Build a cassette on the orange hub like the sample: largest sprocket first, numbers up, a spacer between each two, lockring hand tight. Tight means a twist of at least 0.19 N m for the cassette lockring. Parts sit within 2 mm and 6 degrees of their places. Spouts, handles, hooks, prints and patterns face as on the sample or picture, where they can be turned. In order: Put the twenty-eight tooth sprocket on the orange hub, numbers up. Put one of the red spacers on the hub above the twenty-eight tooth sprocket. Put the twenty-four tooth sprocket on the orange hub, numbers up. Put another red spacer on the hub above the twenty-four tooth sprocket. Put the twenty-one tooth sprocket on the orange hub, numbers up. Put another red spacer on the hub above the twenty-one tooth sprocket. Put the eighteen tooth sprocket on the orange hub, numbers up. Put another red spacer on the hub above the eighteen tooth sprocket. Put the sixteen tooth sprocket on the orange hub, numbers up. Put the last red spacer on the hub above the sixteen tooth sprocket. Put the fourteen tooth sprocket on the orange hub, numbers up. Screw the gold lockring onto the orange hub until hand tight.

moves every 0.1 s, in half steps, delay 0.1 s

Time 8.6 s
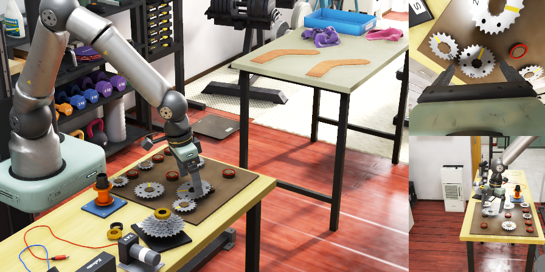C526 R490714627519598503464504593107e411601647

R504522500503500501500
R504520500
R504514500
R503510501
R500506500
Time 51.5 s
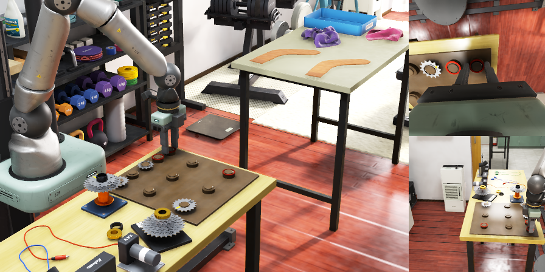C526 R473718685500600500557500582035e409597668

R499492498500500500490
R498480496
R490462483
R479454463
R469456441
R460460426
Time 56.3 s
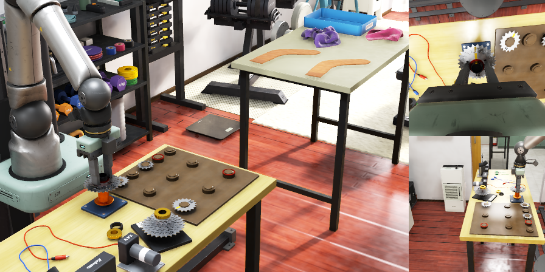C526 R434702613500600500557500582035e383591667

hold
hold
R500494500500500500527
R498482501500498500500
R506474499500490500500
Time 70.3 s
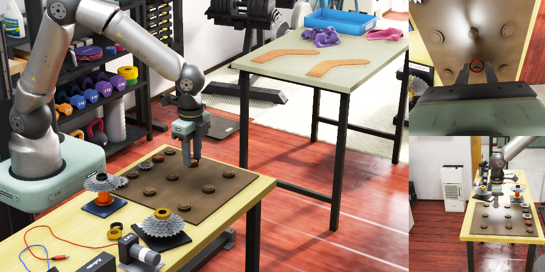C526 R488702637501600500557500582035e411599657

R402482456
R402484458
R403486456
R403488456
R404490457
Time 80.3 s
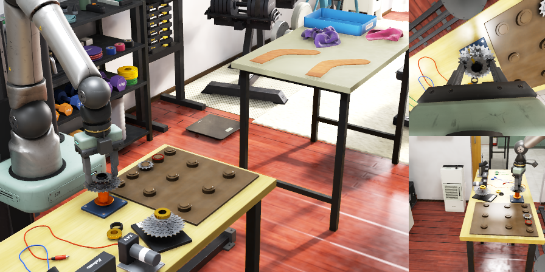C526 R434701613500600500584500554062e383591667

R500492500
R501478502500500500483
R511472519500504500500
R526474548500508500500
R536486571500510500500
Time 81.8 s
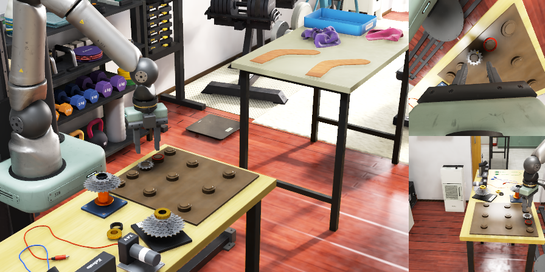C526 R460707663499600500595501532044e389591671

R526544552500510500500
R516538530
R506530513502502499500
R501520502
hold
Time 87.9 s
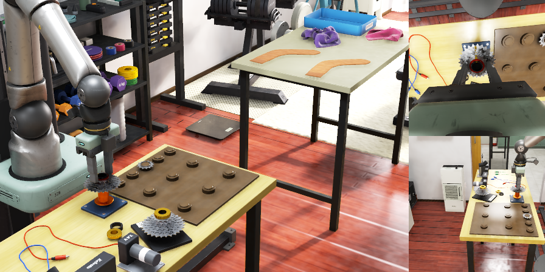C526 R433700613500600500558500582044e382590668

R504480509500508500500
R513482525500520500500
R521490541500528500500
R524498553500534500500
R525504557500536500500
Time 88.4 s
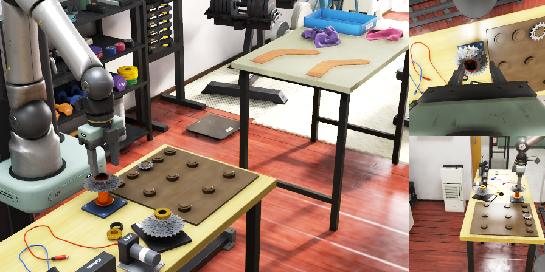C526 R436696618500600500568500573058e380590671

R527510556500536500500
R526512554500536500500
R527516556500536500500
R526516554502536499500
R526518554502538499500
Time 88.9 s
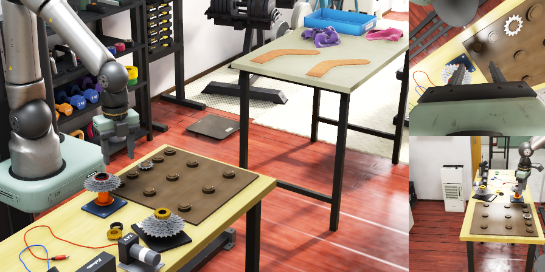C526 R443699634500600499589500546058e379590674

R525520555500538500500
R525522555500536500500
R526524552500536500500
R525526550500536500500
R525528550502536499500
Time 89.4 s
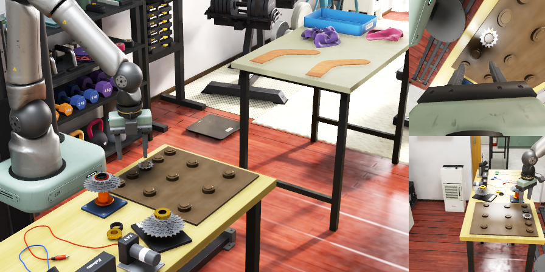C526 R450704648500600499599500512058e383590673

R523532547501536497500
R519534542500534500500
R514534531500530500500
R509532520500524500500
R504528509
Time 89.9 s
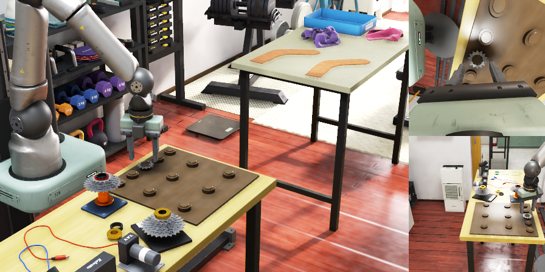C526 R456713660500600500598500480058e392592669

R501522502502504499500
R500512500
R500502500
hold
hold
hold
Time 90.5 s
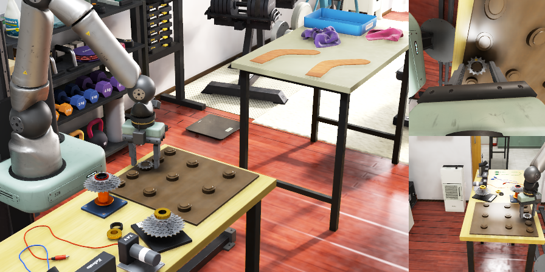C526 R456718661500600500597500474058e396592667

R500500500500500500460
R500500500500500500460
R500500500500500500460
R500500500500500500490
R500498500500500500490
R500488500500496500490
R498476496500490500500
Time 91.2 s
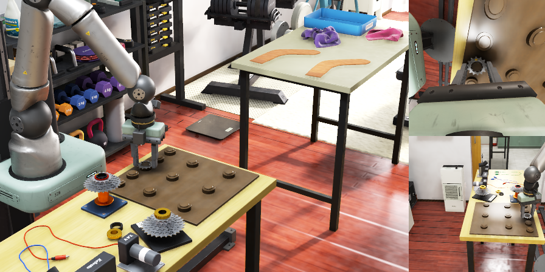C526 R456718661500600500597500474045e395592667

R493466485500482500500
R489460474500474500500
R484460463500466500500
R479464457500464500500
R476470452498464501500
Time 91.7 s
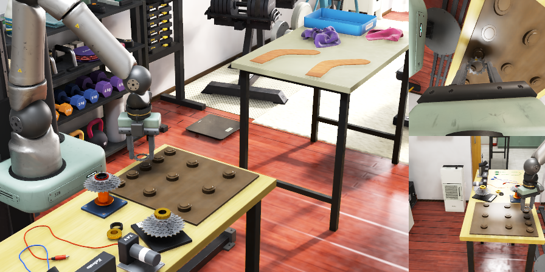C526 R454709656500600500600500495045e387591671

R475472450498464501500
R476476447500464500500
R476478447500464500500
R476482447500464500500
R474484446498464501500
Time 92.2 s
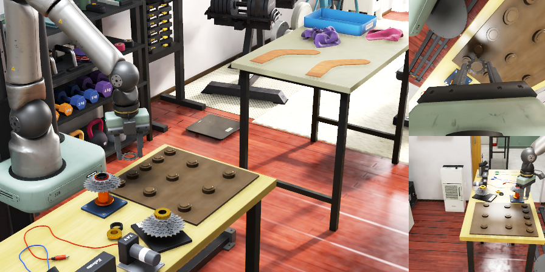C526 R448701642500600500596499529045e381590674

R474484446498464501500
R474486446500464500500
R475488445500464500500
R475490445498464501500
R474492446498464501500
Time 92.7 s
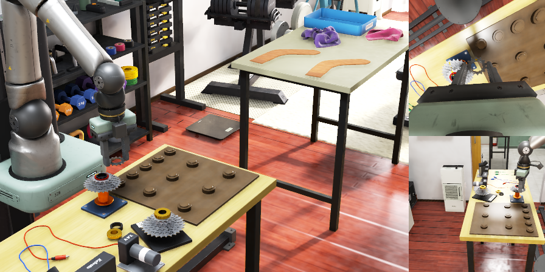C526 R440697627501600500581499559045e379590673

R474494448500466500500
R480498454500472500500
R484502465500478500500
R490506478498484501500
R495506489498490501500
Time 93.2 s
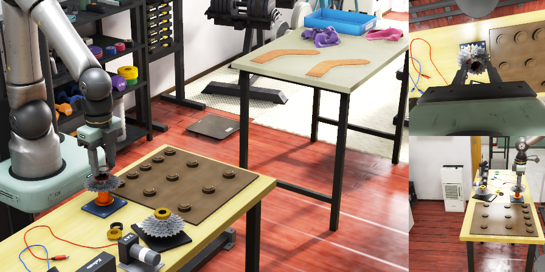C526 R434696615500600500560499580045e380590670

R498504496
hold
R500500500
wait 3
R500504500
R500508500
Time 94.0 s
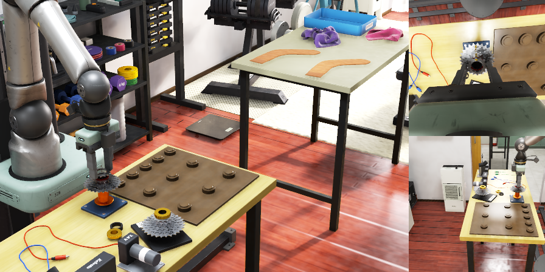C526 R433697613500600500557500582045e381590669

R500508500
R500508500500502500500
R500508500
R500508500
R500508500
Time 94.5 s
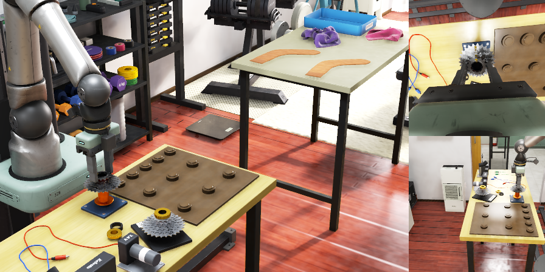C526 R434699613500600500558500582045e382590668

R500506500
R500500500
hold
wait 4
R500500500500500500510
R500500500500500500509
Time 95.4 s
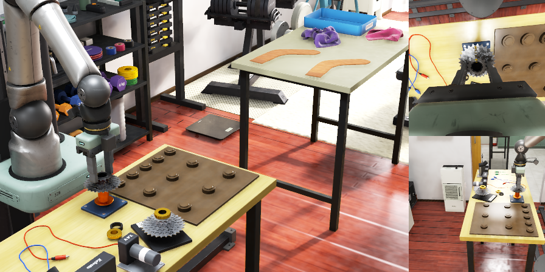C526 R433700613500600500558500582045e382590668

hold
hold
R500494500
R501480497500502500500
R507476481500508500494
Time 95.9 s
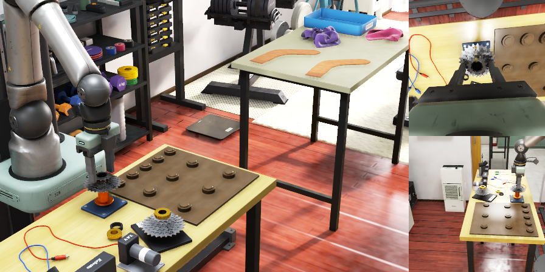C526 R433699613500600500558500582054e382590668

R518486448500516500500
R526506421502524499500
R527526409500528500500
R527542409500528500500
R529554413500528500500
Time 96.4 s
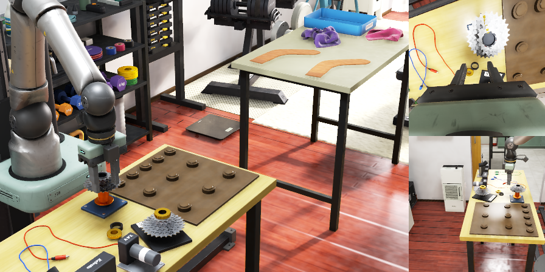C526 R439699595500600500572500569048e390593658

R525558423500528500500
R518556442498524501500
R511548462497518499500
R507536481497512499500
R501524493
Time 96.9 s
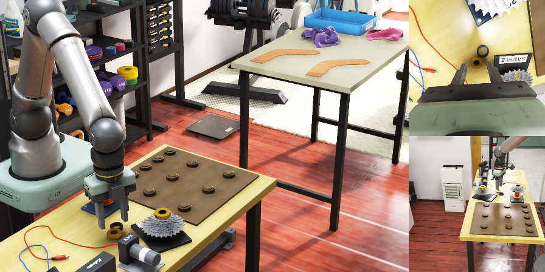C526 R444714579500600500586500552048e403601640

R499510498500502500500
R500502500
hold
hold
hold
R501510502
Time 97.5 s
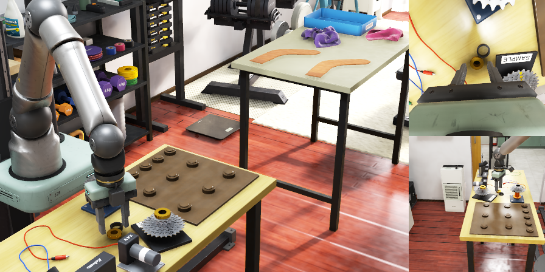C526 R444716579500600500587500550048e404602638

R499520503
R499520503
R500514500
R502508499
hold
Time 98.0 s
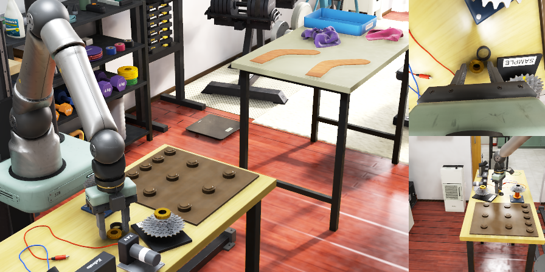C526 R444720579500600500587500550048e405603637

R500500500
R500500500500500500460
R500500500500500500460
R500500500500500500460
R500500500500500500490
R500498500500500500490
R500488500500496500490
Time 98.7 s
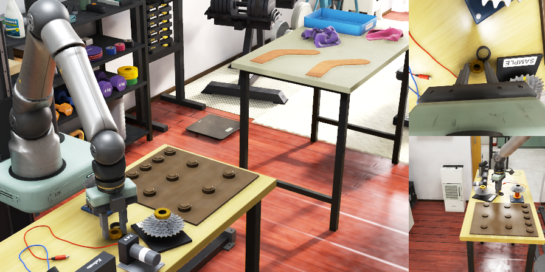C526 R444720579500600500587500550034e406603636

R498478501500492500500
R496464506500484500500
R495454513500474500500
R494448525500466500500
R491450533500464500500
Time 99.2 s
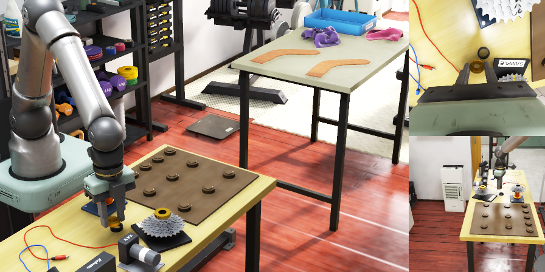C526 R444711581500600500577500563034e402601640

R488454541500464500500
R486458546500464500500
R485462549500464500500
R484466551502464499500
R482470552503464501500
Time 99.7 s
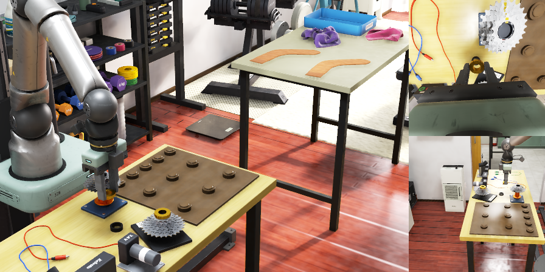C526 R440700593500600499551500586034e392594653

R483474554501464502500
R483480556500466500500
R483484556500466500500
R485490549500470500500
R489498538500476500500
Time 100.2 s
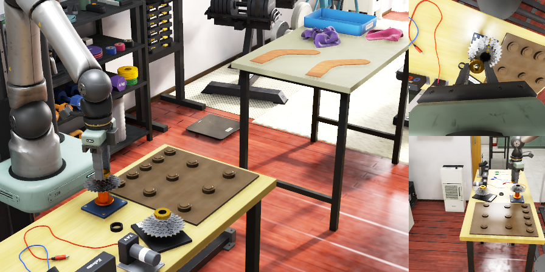C526 R435694608500600500520500598034e383591666

R492504526500484500500
R496508515501490502500
hold
R500502500502498499500
hold
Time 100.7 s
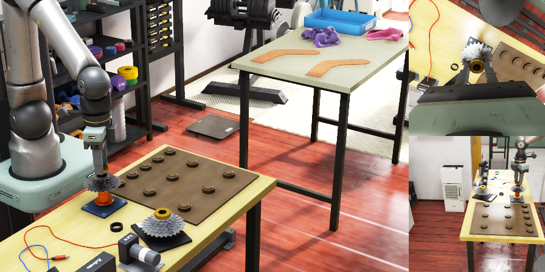C526 R434695613500600500509500600034e380590670

R500500500500500500500
hold
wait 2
R500502500
R500508500
R500510500
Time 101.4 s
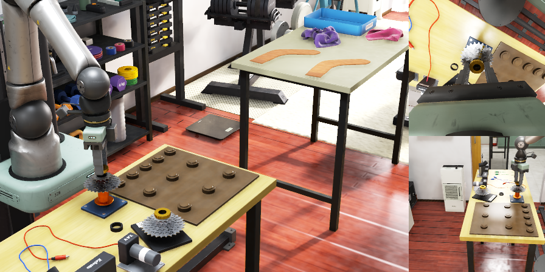C526 R434695613500600500508500600034e380590670

R500510500
R500510500
R502510499
R500500500
hold
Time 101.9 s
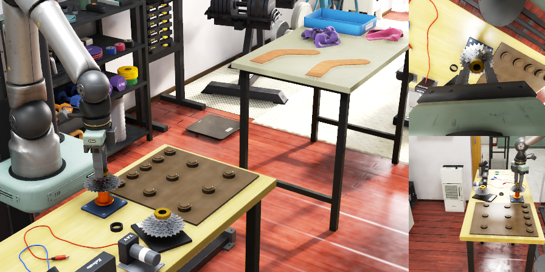C526 R433697613500600500508500600034e381590669

hold
hold
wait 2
R502500499500522500500
R502500499500550500500
R502500499500576500500
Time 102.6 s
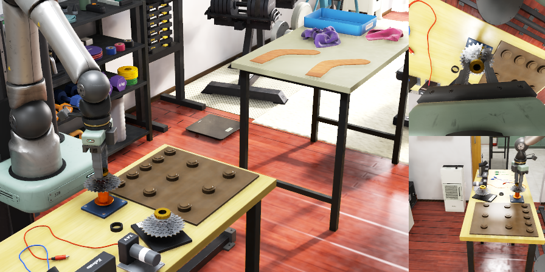C526 R433697613500600500520500598034e381590669

R502500499500596500500
R502500499500606500500
R502500499500602500500
R502500499500578500500
R502500499500550500500
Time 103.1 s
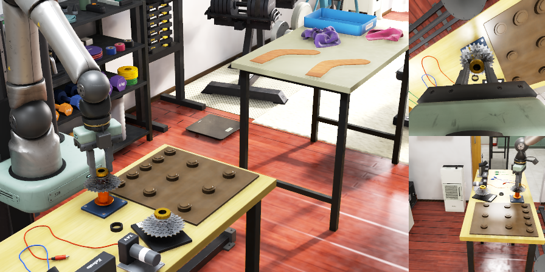C526 R433697613500600500588500547034e381590669

R502500499500538500500
R502500499500536500500
R502500499500536500500
R502500499500542500500
R502500499500566500500
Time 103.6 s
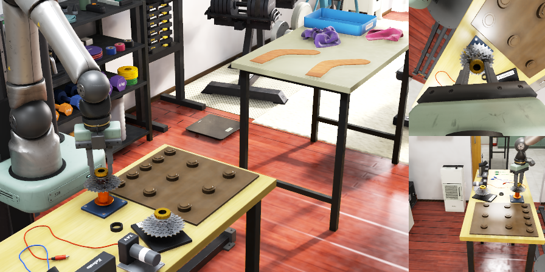C526 R433697613500600500599500512034e381590669

R502500499500592500500
R502500499500606500500
R502500499500608500500
R502500499500608500500
R502500499500604500500
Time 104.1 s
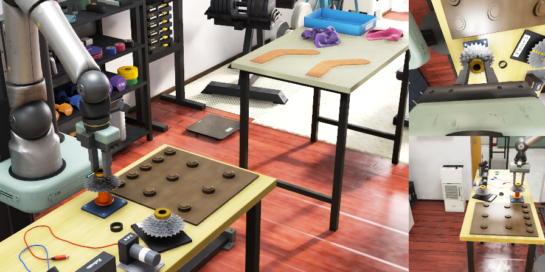C526 R434697613500600500572500430034e381590669

R502500499500578500500
R502500499500550500500
R502500499500538500500
R502500499500536500500
R502500499500536500500
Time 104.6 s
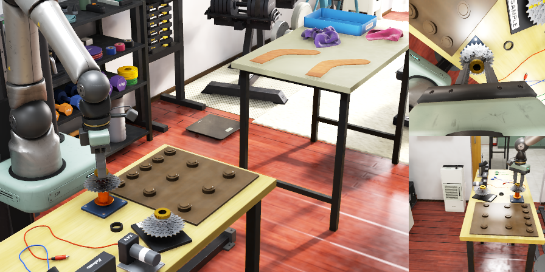C526 R434697613500600500520500402034e381590669

R502500499500542500500
R502500499500566500500
R502500499500586500500
R502500499500568500500
R502500499500536500500
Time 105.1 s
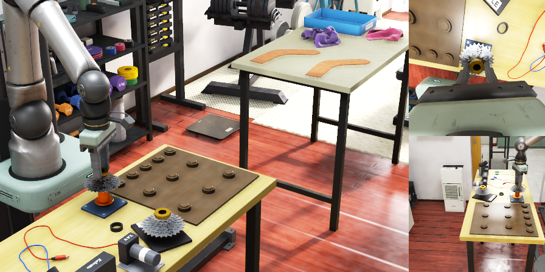C526 R434697613500600500464500407034e381590669

R502498499500522500500
R502498499500518500500
R502498499500518500500
R502498499500516500500
R502498499500510500500
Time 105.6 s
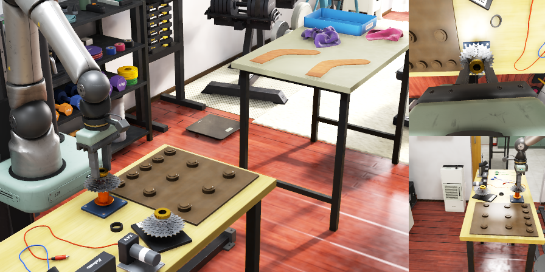C526 R434697613500600500446500416034e381590669

hold
hold
R502500499500500500510
R502500499500500500509
hold
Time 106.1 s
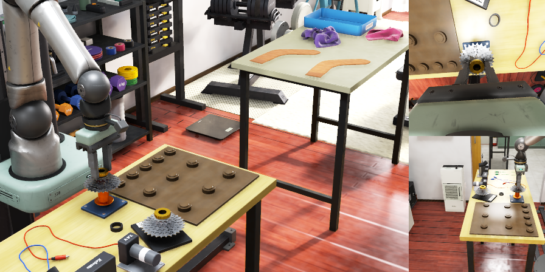C526 R434697613500600500443500418044e381590669

hold
R500500500500496500500
R500500500500478500500
R500500500500456500500
R500500500500428500500
